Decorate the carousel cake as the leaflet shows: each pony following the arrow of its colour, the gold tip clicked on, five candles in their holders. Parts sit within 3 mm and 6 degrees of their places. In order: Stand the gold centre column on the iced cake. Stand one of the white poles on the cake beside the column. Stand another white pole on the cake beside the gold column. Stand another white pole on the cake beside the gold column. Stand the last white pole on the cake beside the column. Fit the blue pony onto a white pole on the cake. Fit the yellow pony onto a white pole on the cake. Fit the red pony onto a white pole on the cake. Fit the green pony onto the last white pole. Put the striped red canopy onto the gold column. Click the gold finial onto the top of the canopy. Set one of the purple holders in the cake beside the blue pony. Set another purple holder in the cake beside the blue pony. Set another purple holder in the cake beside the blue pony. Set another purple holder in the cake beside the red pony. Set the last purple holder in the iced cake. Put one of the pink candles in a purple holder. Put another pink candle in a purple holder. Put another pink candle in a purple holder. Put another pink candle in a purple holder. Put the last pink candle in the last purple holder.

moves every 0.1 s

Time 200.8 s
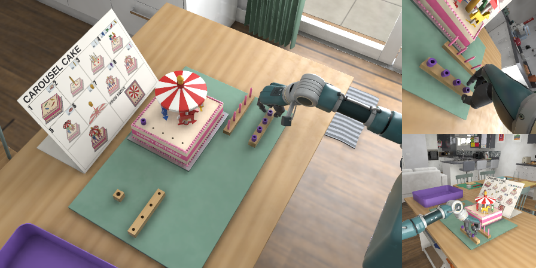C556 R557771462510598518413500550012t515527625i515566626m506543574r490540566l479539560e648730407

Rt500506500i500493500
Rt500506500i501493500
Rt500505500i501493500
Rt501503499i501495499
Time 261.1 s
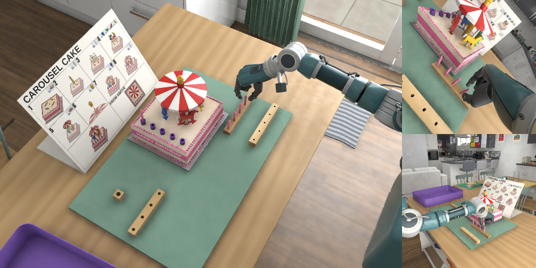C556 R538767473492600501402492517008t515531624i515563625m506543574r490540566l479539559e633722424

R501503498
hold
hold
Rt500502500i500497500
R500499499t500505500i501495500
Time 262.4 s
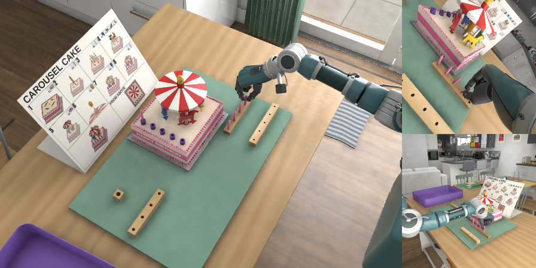C556 R538767473492600501402492517000t515536624i516554625m506544572r490540564l478539558e633722424

Rm500500497r500500497l501500497
Rm500500497r500500497
Ri501492497m500500497l501501498
hold
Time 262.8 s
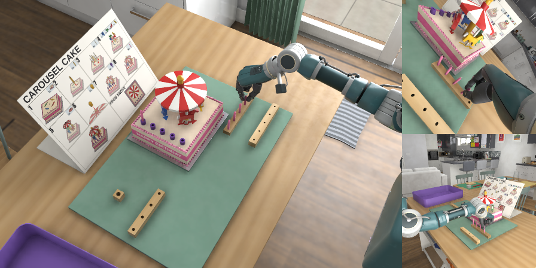C556 R538767473492600501402492517000t515537625i517554626m506544569r490540561l479540556e633722424

Rt501506498i501494498m500500498r500501498l500501498
hold
R501500499r500501499
Rr500501500
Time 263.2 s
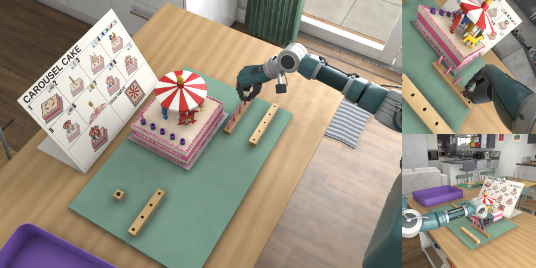C556 R538767474492600501402492517000t515538625i517555626m506544567r490541560l479540554e633722424

Rm500500501l500500501
hold
hold
R500487499
R500472499
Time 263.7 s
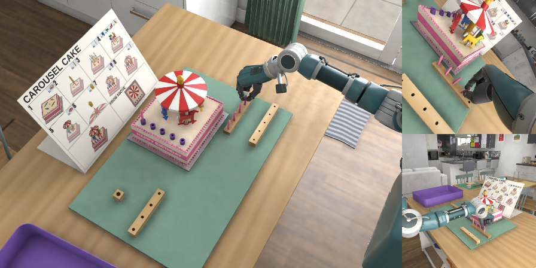C556 R538766473492600501402492517000t515538625i517555626m506544568r490541560l478540555e633721424

R500456499
R499449498e501487511
R496444498
R491445495
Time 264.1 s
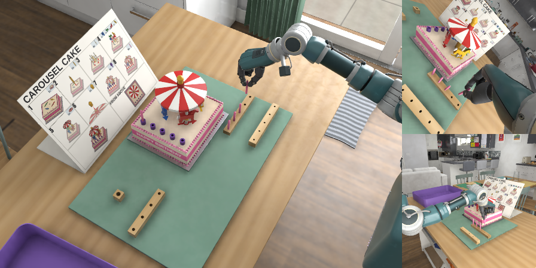C556 R537746473492600502402492517000t515538625i517555626m506544568r490541560l478540555e634716428

R483449491
R475454487
R466462483
R459470479
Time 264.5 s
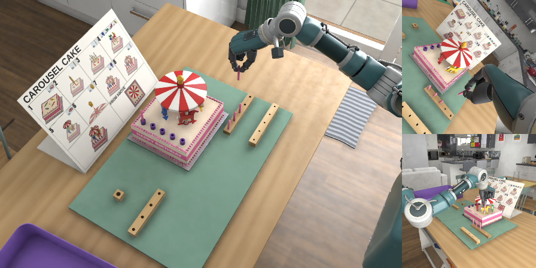C556 R528727469492600502402492517000t515538625i517555626m506544568r490541560l478540555e624711433

R454480476
R452487476
R451491475
R451492475
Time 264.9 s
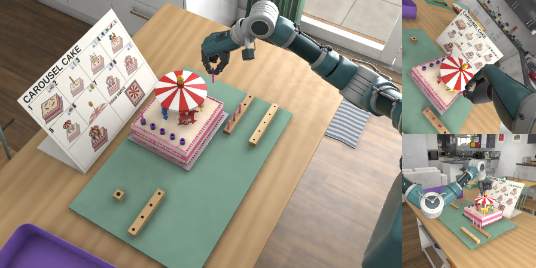C556 R508721459493600501402493517000t515538625i517555626m506544568r490541560l478540555e606710433

R451492474
R451492475
R451494475
R452497475
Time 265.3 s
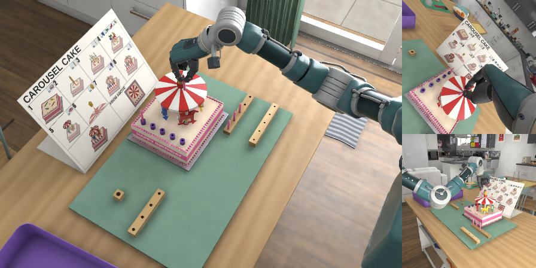C556 R488718449493600501402493517000t515538625i517555626m506544568r490541560l478540555e587708429

R455506476
R458515478501501501500t502507498i500492498
R467528482m500500499l501500499
R475537486i501492497r500500499
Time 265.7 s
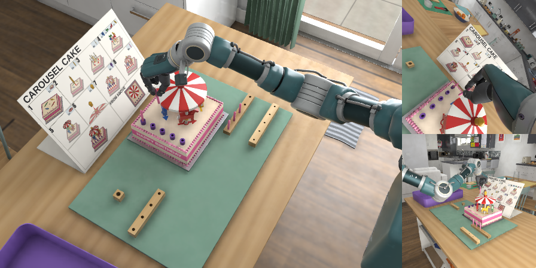C556 R470724441493600501402493517000t516538625i516554626m506544568r490541560l478540555e574706421

R486543491m500500498
R494541495l500500499
R499533497
R501523498t501506498i501494498
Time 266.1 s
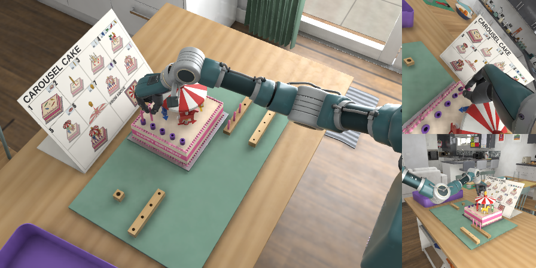C556 R466740439493600501402493518000t516538625i516554626m506544566r490541559l479541554e572711417

R501512498m500500501l500500501
Rr500500501
hold
R501499499
hold
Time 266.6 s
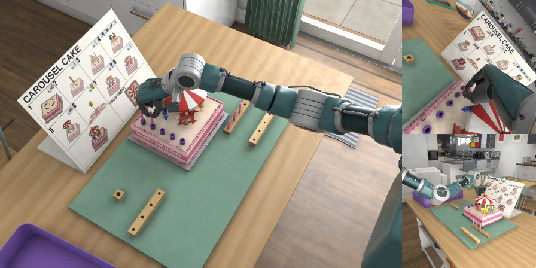C556 R466743439492600501402492518000t516537625i516554626m506544567r490541560l478541555e573712416

R501500498501500501500
R500501497501500502500
R500502498
R500502499
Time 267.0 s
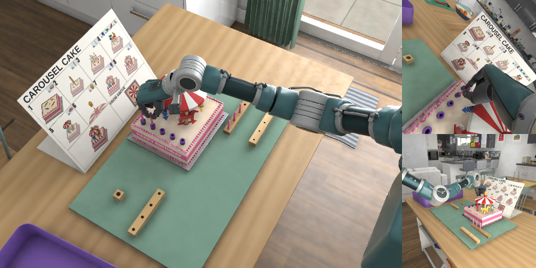C556 R466744438491600502402490518000t516537625i516554626m506544567r490541560l478541555e574713416

R501502499
R501502498
R501501498
R500501498
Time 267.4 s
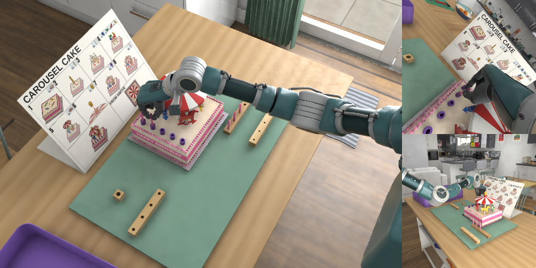C556 R466745438491600502402490518000t516537625i516554626m506544567r490541560l478541555e574713416

R500501498t500506498m500500501
R500501499
R501502499
R501502498
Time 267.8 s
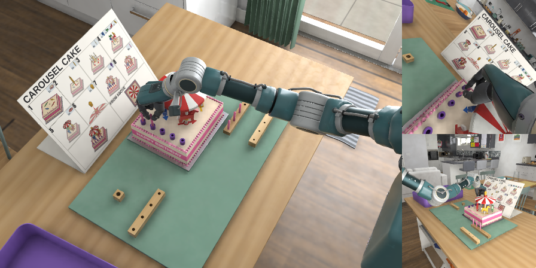C556 R466746438491600502402490518000t516537624i516554626m506544568r490541560l478541555e574713415

R501502498
R500502498
R501502499
R501502499
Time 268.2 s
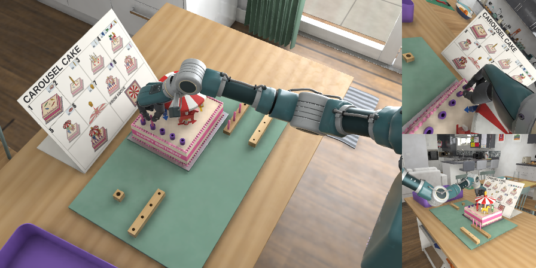C556 R466747438491600502402490518000t516537624i516554626m506544568r490541560l478541555e574714415

R501502499
R500502498
hold
hold
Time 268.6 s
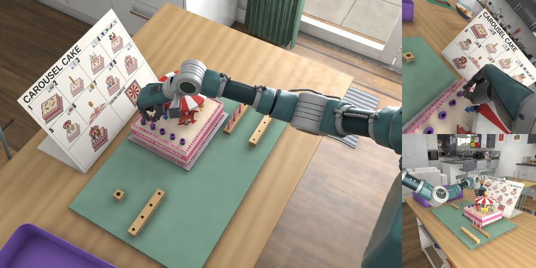C556 R466748438490600502402490518000t515538624i516554626m506544568r490541560l478541555e574714415

hold
hold
Rt500503499i500497499
Rt501500500i500499500
Rt500499500i500501500
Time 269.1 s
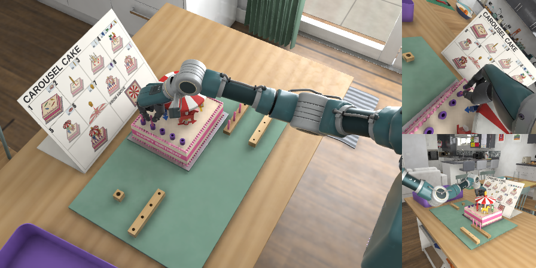C556 R466748438491600502402490518000t516537624i516555626m506544568r490541560l478541555e574714415

Rt500498500i500502500
Rt500498500
Rt500497500i500503500
Rt500494500i499508500m500500502r500500502l500500502
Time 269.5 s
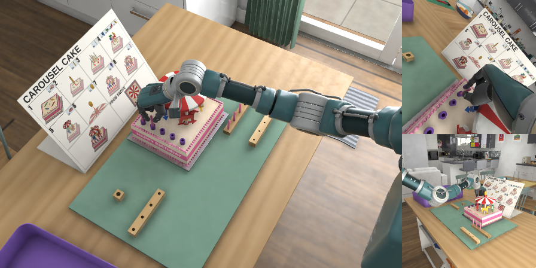C556 R466748438491600502402490518001t515534624i516557626m506544568r490541560l478540555e574714415

Rt500496500r500499503l501499503
Ri499505500m500500502r500498503l501498503
Rm500500502r500499503l501499503
Rm500500502l500500502
Rm500500502r500500502
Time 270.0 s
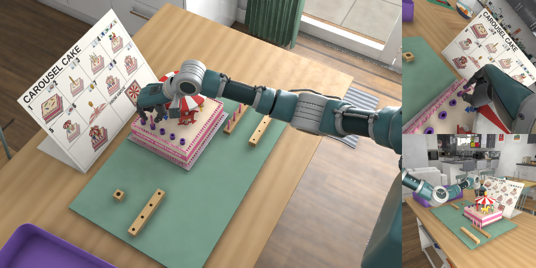C556 R466748438491600502402490518008t515531624i515563626m506544572r490540565l479539559e574714415

R501492498m500500502
R501479498m500500502r500500501
R501463499
R503451500
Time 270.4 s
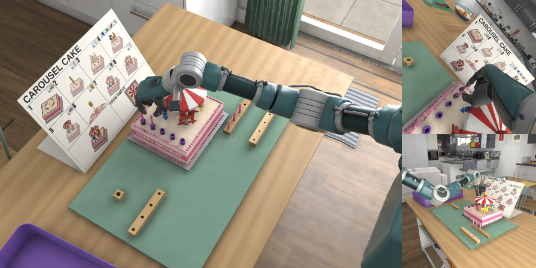C556 R466738438490600502402490518008t515531624i515563626m506544574r490540566l479539559e574712416

R509448503501500500500
R518453506502501499500
R528466509502501499500
R538480513503500499500
